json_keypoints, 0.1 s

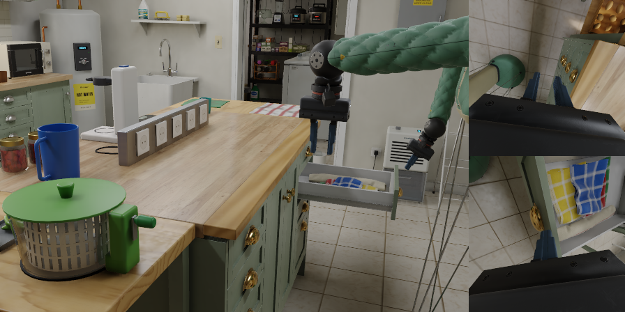R 275 -520 775, 43 2 -90, 90 3 43, 0. L 509 574 1111, 0 0 -100, 100 0 0, 28. Base. Camera 349 1647 1400, 32 -90 -28, -94 -34 2
{"right": {"points": [223.7, -522.7, 882.9, 266.3, -520.1, 770.3, 284.4, -519.6, 778.9]}, "left": {"points": [508.9, 573.8, 1230.7, 532.8, 573.8, 1110.7, 484.5, 573.6, 1110.8]}, "base": [0.0, 0.0, 0.000]}

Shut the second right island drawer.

{"right": {"points": [219.7, -521.3, 859.0, 264.2, -519.7, 747.2, 282.1, -519.1, 756.1]}, "left": {"points": [509.3, 573.9, 1230.5, 533.2, 573.9, 1110.4, 484.8, 573.7, 1110.5]}, "base": [0.0, -0.1, 0.000]}
